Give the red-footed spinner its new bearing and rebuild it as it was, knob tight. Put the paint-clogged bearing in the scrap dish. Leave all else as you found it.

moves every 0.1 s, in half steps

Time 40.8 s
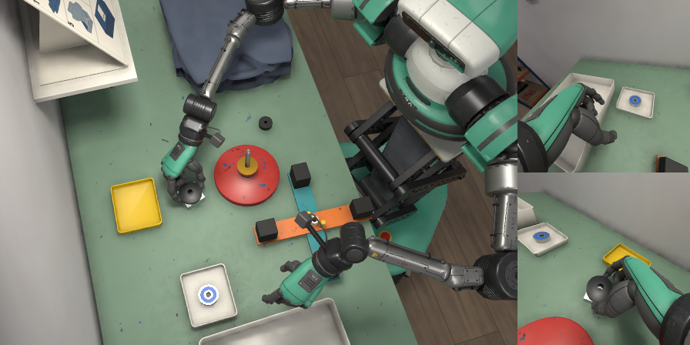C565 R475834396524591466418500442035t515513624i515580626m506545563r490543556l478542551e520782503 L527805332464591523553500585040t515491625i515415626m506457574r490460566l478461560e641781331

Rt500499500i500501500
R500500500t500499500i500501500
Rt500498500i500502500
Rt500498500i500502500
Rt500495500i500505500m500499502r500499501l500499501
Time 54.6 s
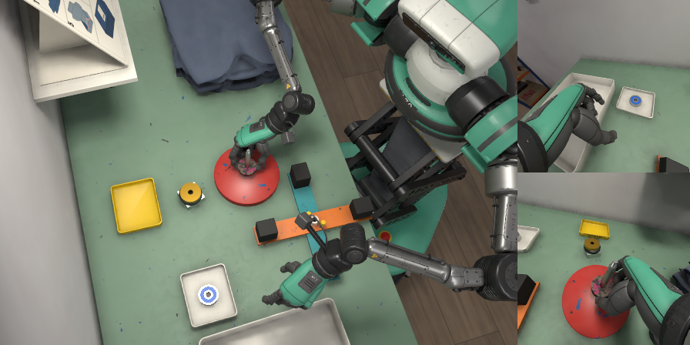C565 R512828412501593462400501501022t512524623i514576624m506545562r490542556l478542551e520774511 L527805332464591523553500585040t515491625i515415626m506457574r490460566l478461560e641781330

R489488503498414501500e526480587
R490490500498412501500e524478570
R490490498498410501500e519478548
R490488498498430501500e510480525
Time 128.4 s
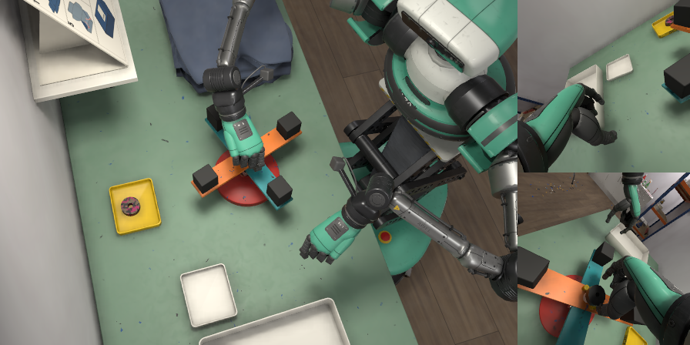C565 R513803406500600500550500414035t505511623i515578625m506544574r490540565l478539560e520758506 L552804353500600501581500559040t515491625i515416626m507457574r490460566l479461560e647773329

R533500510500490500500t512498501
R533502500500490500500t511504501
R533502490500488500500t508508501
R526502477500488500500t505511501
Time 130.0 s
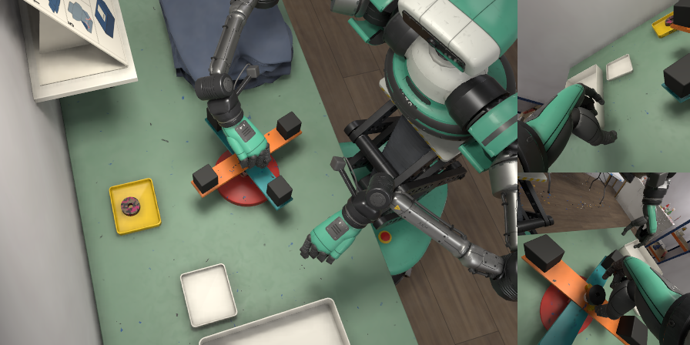C565 R514804407499600500573500432036t508509624i515578625m506544574r490540565l478539560e519760499 L552804353500600500581500559040t515491625i515416626m507457574r490460566l479461560e647773329

Rt510501501
Rt509504501
R505498503500498500500t508506500
R512498511500496500500t507508500
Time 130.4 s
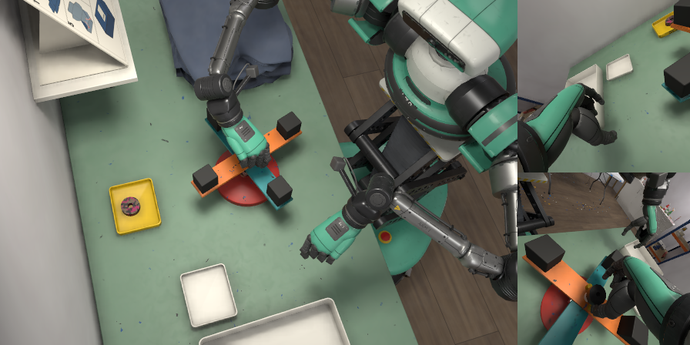C565 R514804407500600500574500432039t514507624i515578625m506544574r490540565l478539560e519760499 L552804353500600501581499559040t515491625i515416626m507457574r490460566l479461560e647773329

R521498517500492500500t506509500
R529500515500490500500t505511500 L502498500
R533500508500488500500t504512500
R534500496500488500500t501513500
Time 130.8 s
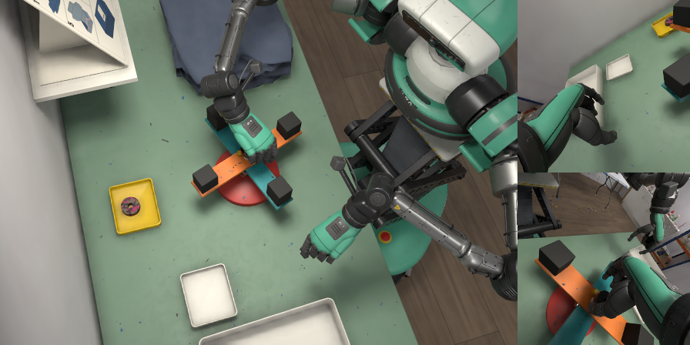C565 R518804410500600500578500438036t521510625i515578625m506544574r490540565l478539560e519761502 L552804353500600500581500559040t515491625i515416626m507457574r490460566l479461560e647773329

R532502485500490500500t498513499
R523502473500490500500t496511499
R508502467500488500500t494508499
R492500467500488500500t492503500e500498459
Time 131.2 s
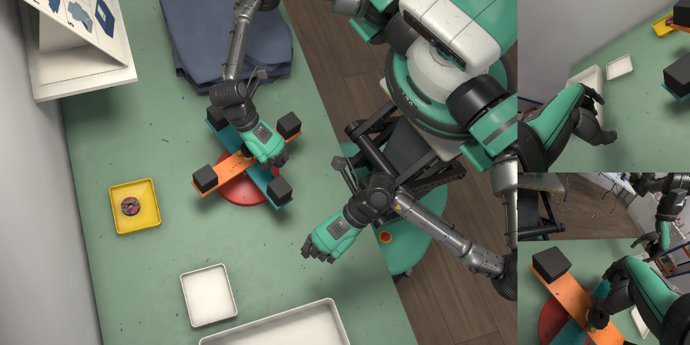C565 R523804406499600500583500444022t522523624i515578625m506544574r490540565l478539560e519761497 L552804353500600500581500559040t515491625i515416626m507457574r490460566l479461560e647773329

R477500474500488498500t491498500e501498461
R467500490500488498500t491494500e501498469
R464500506500488500500t493491500
R471500520500488500500t496488501
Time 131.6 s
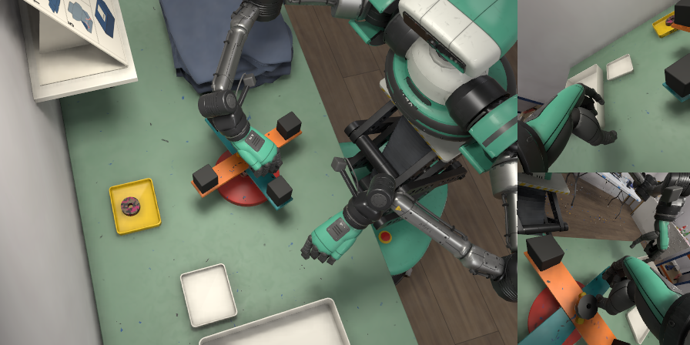C565 R518804402500600500587500451020t511526623i515578625m506544574r490540565l478539560e519761490 L552804353500600501581500559040t515491625i515416626m507457574r490460566l479461560e647773329

R478500530500490500500t500488501
R480498538500490500500t504489502
R480498540500490500500t508502501i500497500
R485496529t509501501i500495500
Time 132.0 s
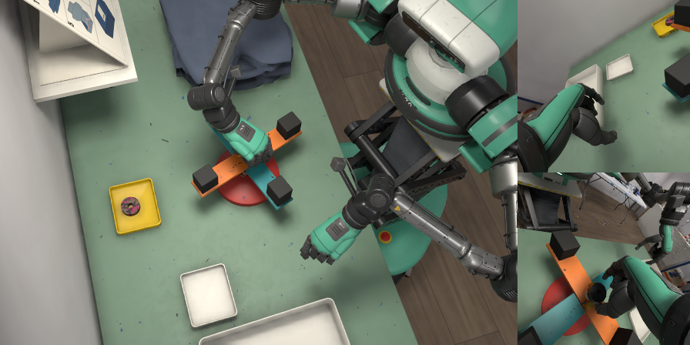C565 R513804409500600500591500458032t509514624i515577625m506544574r490540565l478539560e519762493 L552804353500600501581499559040t515491625i515416626m507457574r490460566l479461560e647773329

R488494514500498500500
R493496502i500496500
Ri500496500
Ri500496500
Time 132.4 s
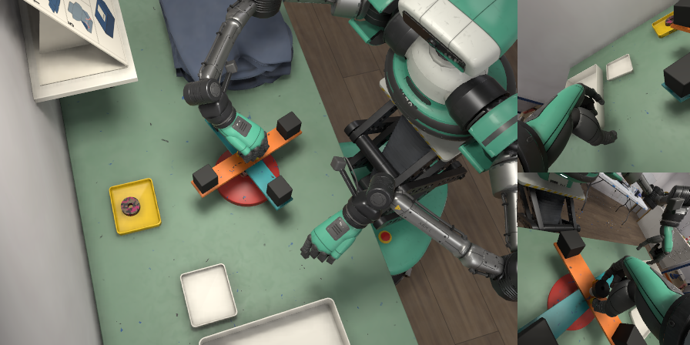C565 R512803411500600500591500459026t515516624i515572625m506543574r490540565l478539560e519762493 L552804353500600501581500559040t515491625i515416626m507457574r490460566l479461560e647773329

Ri500496500
Ri500496500
Rt500502500i500499500
Rt501516498i502487497m500500498r500501499l501501498
Rt503532491i505471489m500500497r500500497l501500497
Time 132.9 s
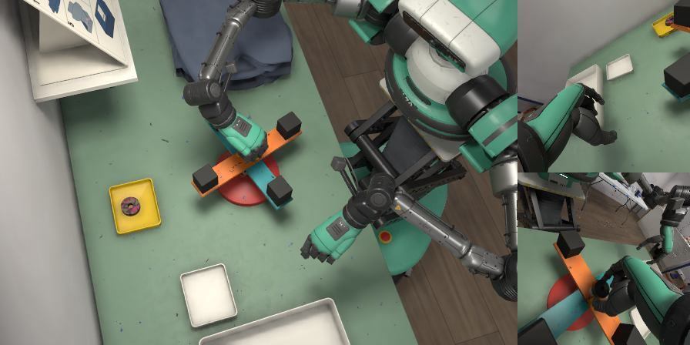C565 R512803411500600500591500459021t515520624i516568625m506543574r490540565l479539559e519762493 L552804353500600501581500559040t515491625i515416626m507457574r490460566l479461560e647773329

Rt505544481i508458477m500500497r500500497l501500497
R500498502500508500500t505543480i505457475m500500497r500500497l501500497
R501498502500536500500t507544479i504456474m500500497r500500497e501492537
R500498500500564500500m500500497r500500497l500500498
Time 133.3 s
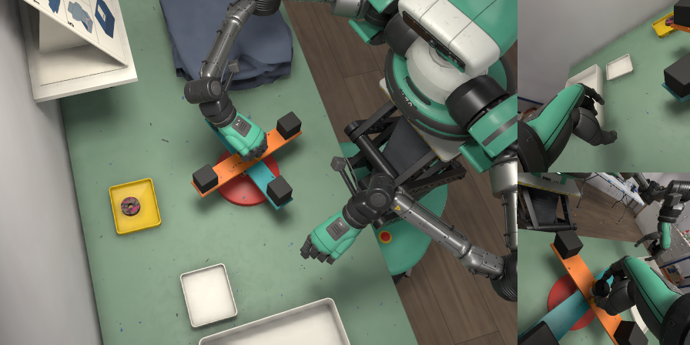C565 R511803411500600500586500449016t514525624i517568625m506544570r490540561l479539556e519761497 L552804353500600501581500559040t515491625i515416626m507457574r490460566l479461560e647773329

R502498500500576500500m500500497r500500497l500500498
R502498500500578500500m500500497l500500498
R502498500500578500500e513484565
R500498500498578500500t509542480m500500497r499501498l500501498
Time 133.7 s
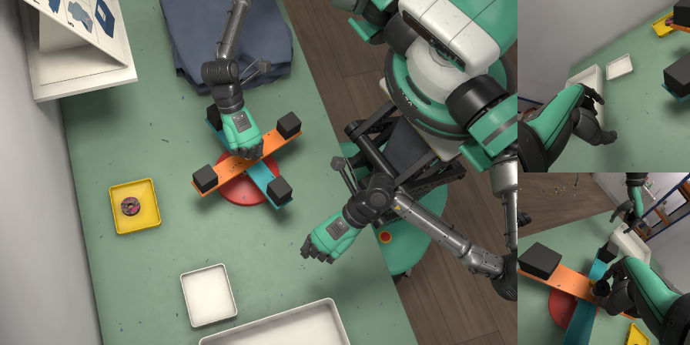C565 R512804411500600501545500411016t511525623i516568625m506544566r491540559l479539553e521759511 L552804353500600501581500559040t515491625i515416626m507457574r490460566l479461560e647773329

R500498498498578500500
R499498498500580500500t514542480m500501498e514472534
R498498500500580500500i507455475r500501499l500501499
R498498500500576500500t517543480m500501499r500502499
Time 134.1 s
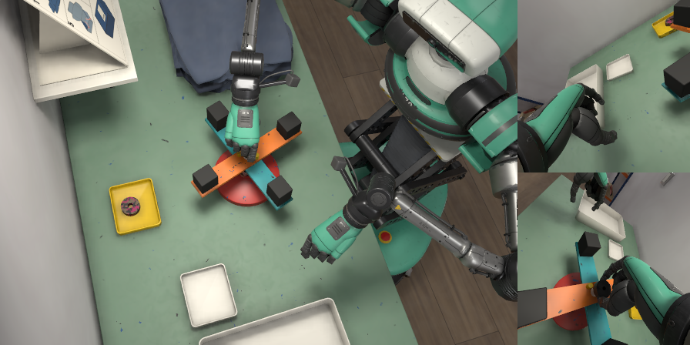C565 R512804411500600500490500400015t504526622i518567625m506544563r490541557l478540552e523754518 L552804353500600500581500559040t515491625i515416626m507457574r490460566l479461560e647773329

R496498499500558500500t522542480i506456476l500501499
R498500501500486500500t526542479
Rt530543479r500501499
hold
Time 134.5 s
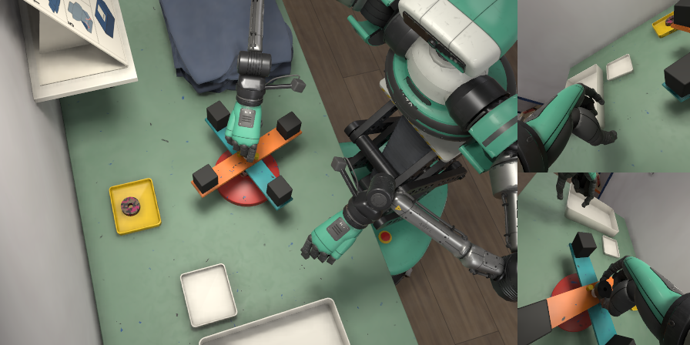C565 R512804411501600499485499401014t502526622i518566624m506545563r490542556l478541551e524754519 L552804353500600501581500559040t515491625i515416626m507457574r490460566l479461560e647773329

hold
hold
Rt520533489i503467485
R498498501t507510499i500490498
Rt500499500i500501500
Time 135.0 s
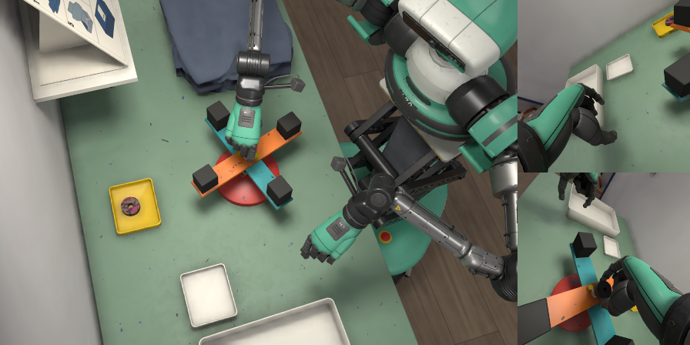C565 R512804410501600499485499401015t501525622i518566625m506545563r490543555l478541551e524754519 L552804353500600501581500559040t515491625i515416626m507457574r490460566l479461560e647773329

R498496501i500502500
R500492502t501499500i500502500
R500484502t501498500i500502500
R500464502t504493500i499506500m500499502r500499502l500499501
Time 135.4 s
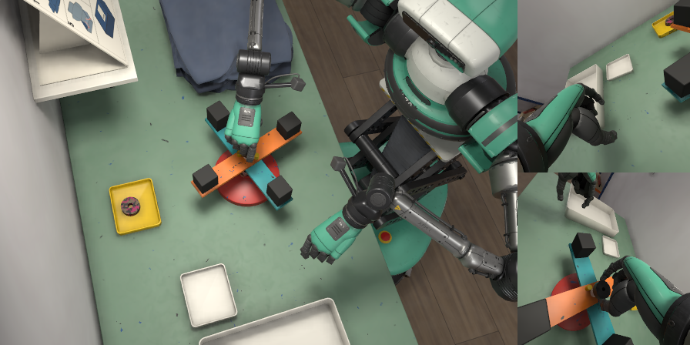C565 R512802411501600500484500401020t501523622i519570625m506545563r490543555l478541551e524754519 L552804353500600501581500559040t515491625i515416626m507457574r490460566l479461560e647773329

R500446502t508493501i498507500m500499505r500499504l500499504
R503436511t509491501i497512500m500498507r500497505l500499503e508478508
R506436526t508489501i498515500m500499507r500499506l501499505
R508436551t505486501i498517500m500500506
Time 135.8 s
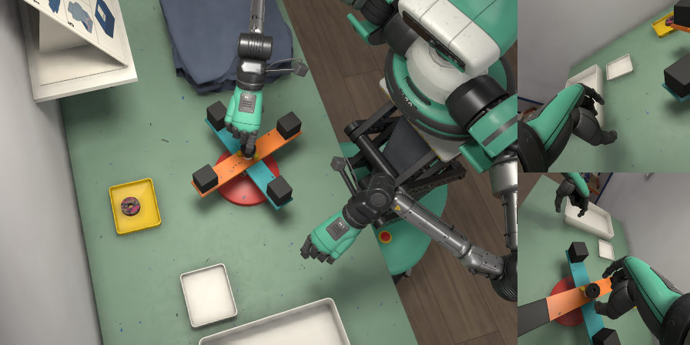C565 R512789413500600499483500401035t511513623i516583625m506543570r490540561l478540555e525750521 L552804353500600501581500559040t515491625i515416626m507457574r490460566l479461560e647773329

R510440570t503484501i499517500r500500504l500500503
R508446568t502484501i500515499l500500502
R508460553i500507499r500500502
R505478530i500501500m500500501
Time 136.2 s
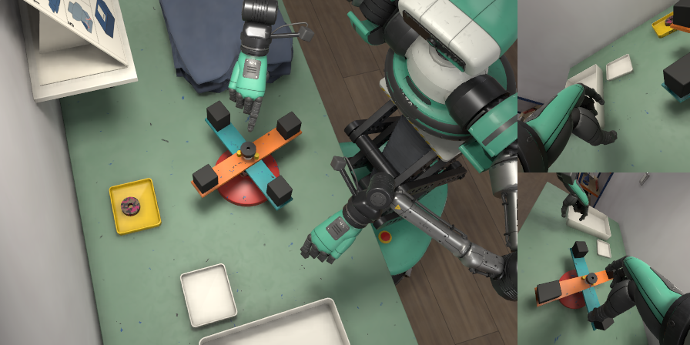C565 R514778427500600499483499401065t514493624i515603625m506543573r490540565l478540558e530751531 L552804353500600501581500559040t515491625i515416626m507457574r490460566l479461560e647773329

Ri500498501r500500501l501500501
hold
hold
hold
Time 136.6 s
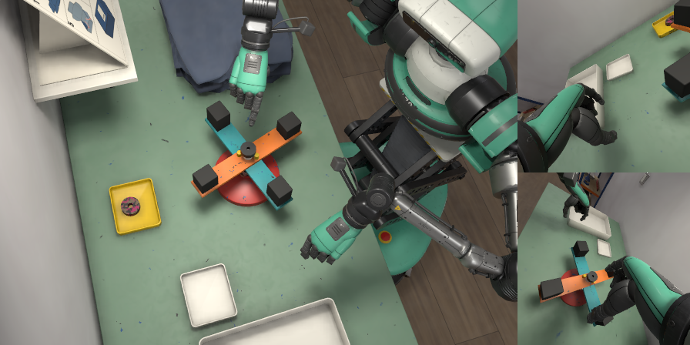C565 R515777428501600500484500401065t514492624i515601625m506543574r490540566l479540559e531751532 L552804353500600501581499559040t515491625i515416626m507457574r490460566l479461560e647773329

hold
hold
hold
hold
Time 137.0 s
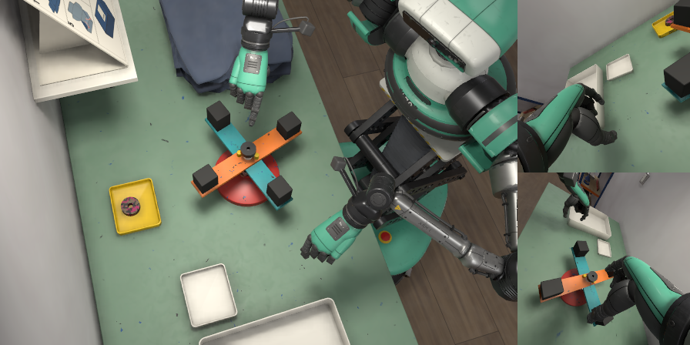C565 R515777428501600500484500401065t514492624i515601625m506543574r490540566l479540559e531751532 L552804353500600501581500559040t515491625i515416626m507457574r490460566l479461560e647773329

hold
hold
hold
hold
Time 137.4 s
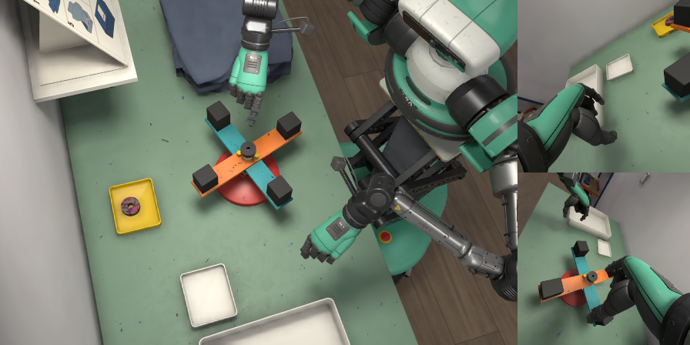C565 R515777428501600500484500401065t514492624i515601625m506543574r490540566l479540559e531751532 L552804353500600501581500559040t515491625i515416626m507457574r490460566l479461560e647773329

done
